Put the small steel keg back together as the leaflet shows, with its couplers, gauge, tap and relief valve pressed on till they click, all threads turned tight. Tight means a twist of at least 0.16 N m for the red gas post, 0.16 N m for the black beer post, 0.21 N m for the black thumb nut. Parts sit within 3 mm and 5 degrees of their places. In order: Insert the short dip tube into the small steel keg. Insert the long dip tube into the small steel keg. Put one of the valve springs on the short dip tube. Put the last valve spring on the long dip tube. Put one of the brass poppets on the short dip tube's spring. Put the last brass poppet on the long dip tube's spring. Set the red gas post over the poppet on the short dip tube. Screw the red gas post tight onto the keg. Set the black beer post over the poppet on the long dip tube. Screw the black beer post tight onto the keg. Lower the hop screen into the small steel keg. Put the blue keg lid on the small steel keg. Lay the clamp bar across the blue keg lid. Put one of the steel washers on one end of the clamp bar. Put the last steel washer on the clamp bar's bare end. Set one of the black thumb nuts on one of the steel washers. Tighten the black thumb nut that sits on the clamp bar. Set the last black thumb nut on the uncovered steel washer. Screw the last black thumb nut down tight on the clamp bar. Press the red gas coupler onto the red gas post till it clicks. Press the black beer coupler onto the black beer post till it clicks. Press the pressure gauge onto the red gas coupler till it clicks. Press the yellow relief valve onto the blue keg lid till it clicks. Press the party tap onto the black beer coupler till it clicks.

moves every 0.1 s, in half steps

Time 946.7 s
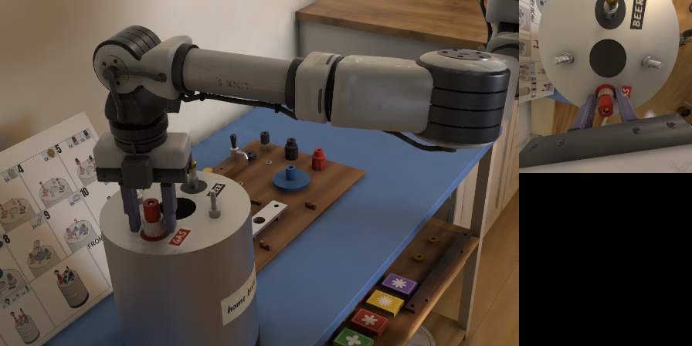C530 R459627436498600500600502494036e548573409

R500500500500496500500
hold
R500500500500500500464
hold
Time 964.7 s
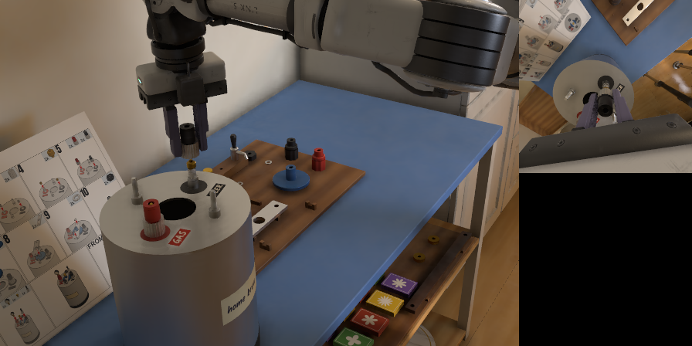C530 R470614464499600499591501541027e547560414

R500506502502500500500
R500510502
R500512500
R500512500500500502500
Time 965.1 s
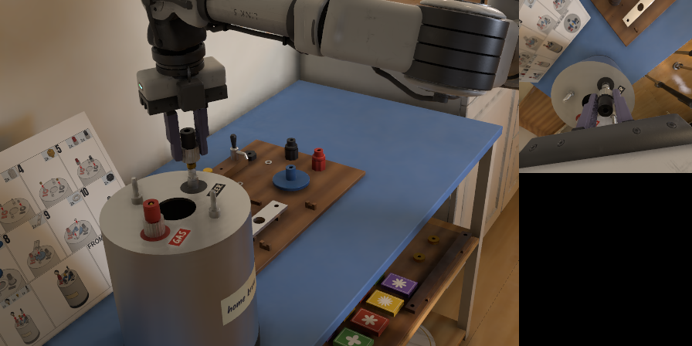C530 R470616464499600500591501541027e547561414

R500512500
R500510500
R500510500
R500512500
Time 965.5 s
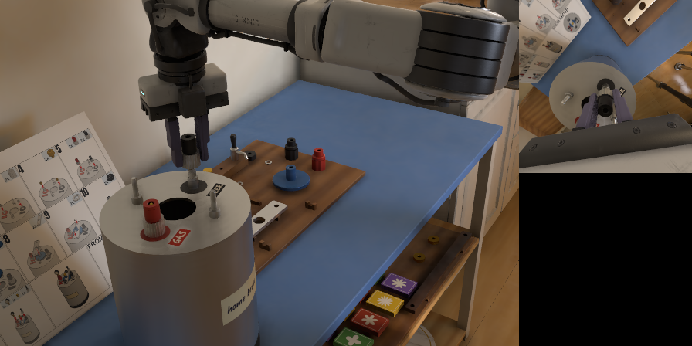C530 R470618464498600500591502541027e547562413

R500512500
R500512500
R500512500
R500512500
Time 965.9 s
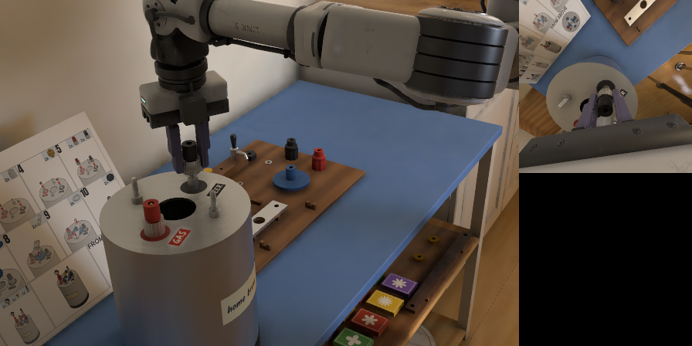C530 R470621464498600500591502541027e547563413

R500512500
R502510500
R502510500
R500512500
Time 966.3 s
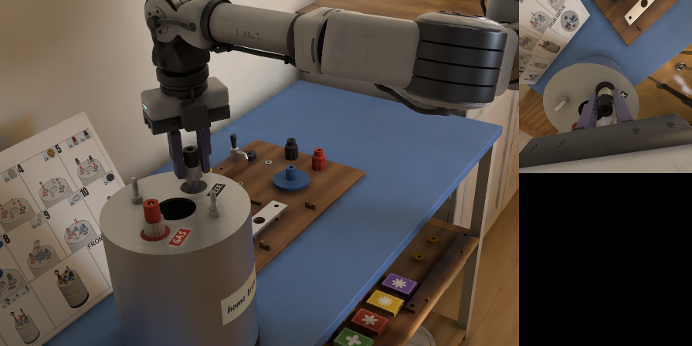C530 R470623464498600500591502541027e546564412

R500512500
R500512500
R500510500
R500508500
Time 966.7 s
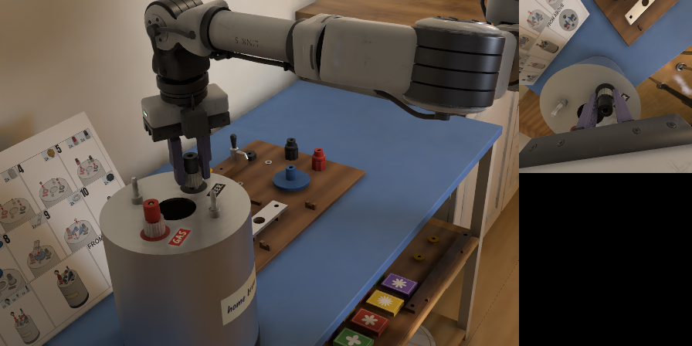C530 R470626464498600500591502541027e546565412

R500500500
hold
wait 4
R500500500500544500500
R500500500500588500500
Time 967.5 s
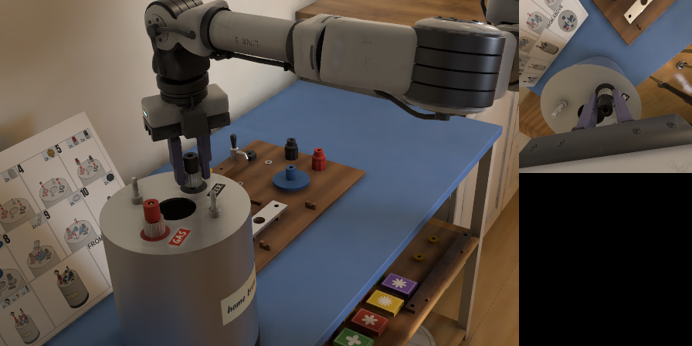C530 R470626464498600500595501531027e546566412

R500500500498608500500
R500500500498608500500
R500500500498610502500
R500500500498610502500
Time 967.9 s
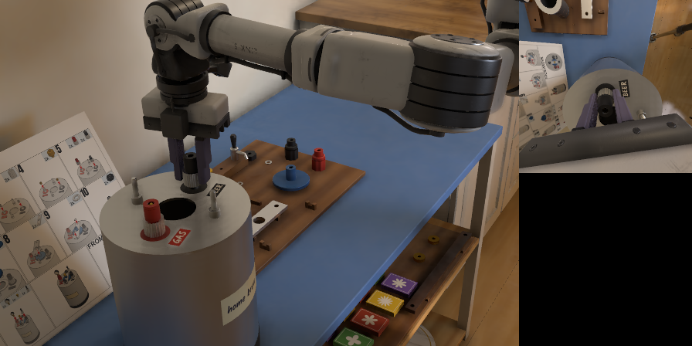C530 R470626464498600501589502455027e545570411

R500500500498610502500
R500500500498610500500
R500500500498610500500
R500500500498608502500
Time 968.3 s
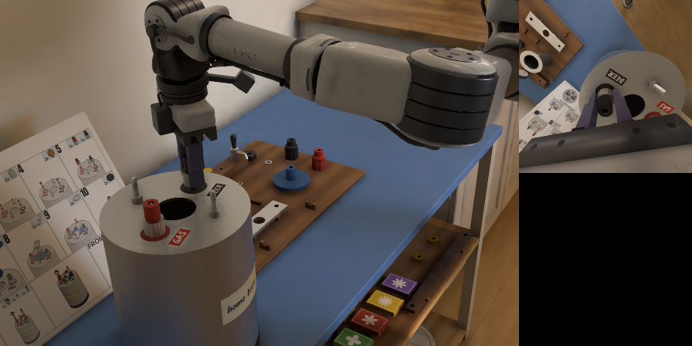C530 R470626464499600500532501405027e545574411

R500500500498608502500e496524498
R500500500498610500500
R500500502498610500500
R500500502498610500500
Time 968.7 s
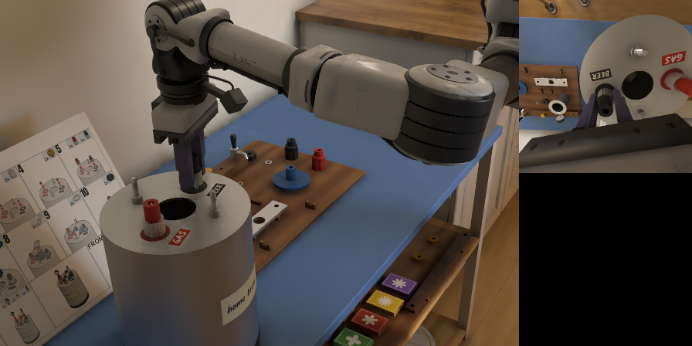C530 R470626464498600501456500410027e544578410

R500500502498610500500
R500500500498610502500
R500500502498610502500
R500500502498610502500
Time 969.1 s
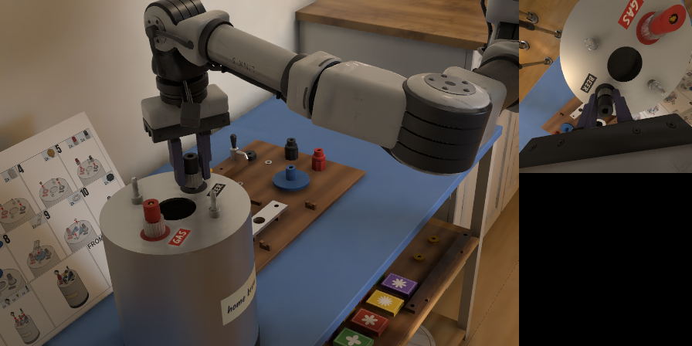C530 R470626464499600501405499468027e544581410

R500500502498608502500
R500500502498608502500
R500500502498610502500
R500500502498610502500
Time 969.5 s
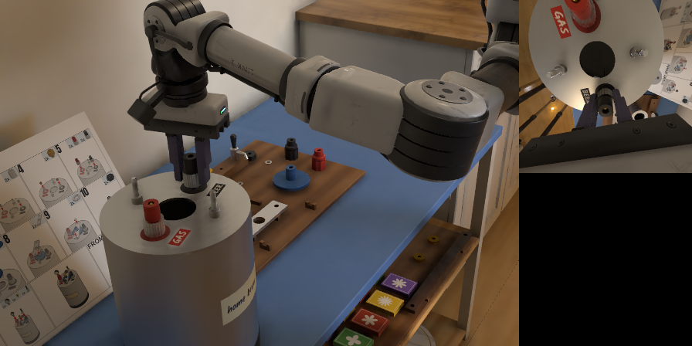C530 R470626464499600501410499544027e543583410

R500500502498610502500
R500500502500610502500e506480499
R500500502500610502500
R500500502498610502500
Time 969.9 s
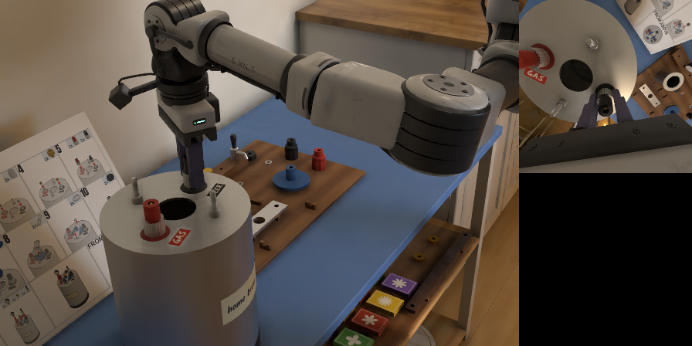C530 R470626464499600500467499594027e543581410

R500500502498610502500
R500500502498602500500
R500500500498566500500
hold
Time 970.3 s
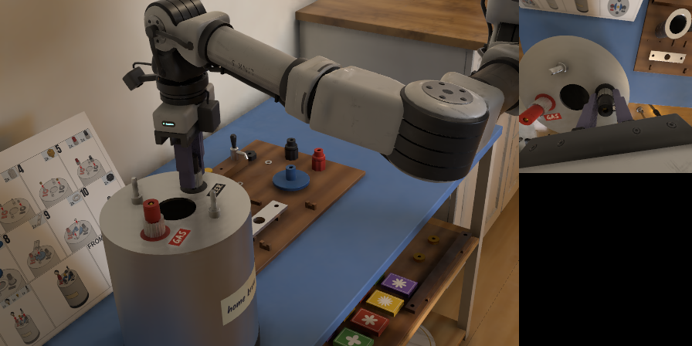C530 R470626464499600501533500595027e543583410

hold
hold
R500500502500500500510
R500500502500500500509
hold
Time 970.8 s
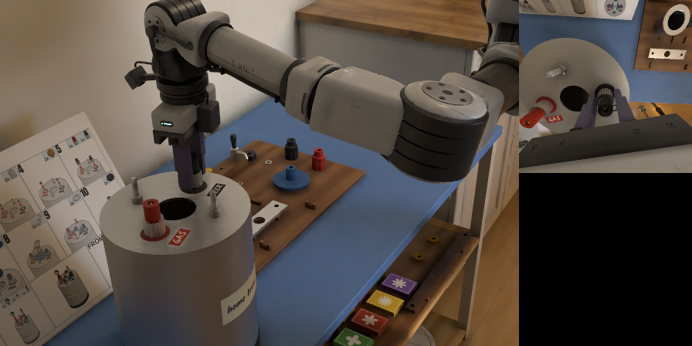C530 R470626464499600501534500594037e543583410

R500500500
R500500498500476500500
R500500498500436500500
R500500500500404500500
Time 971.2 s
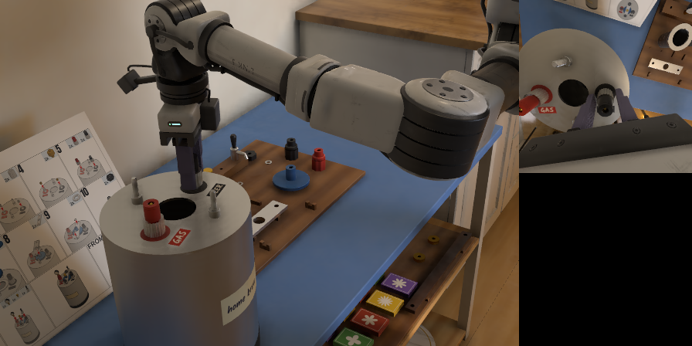C530 R470626464499600500506500600036e543582410

R500500500500392500500
R500500500502390500500
R500500500502390500500
R500500500502390500500
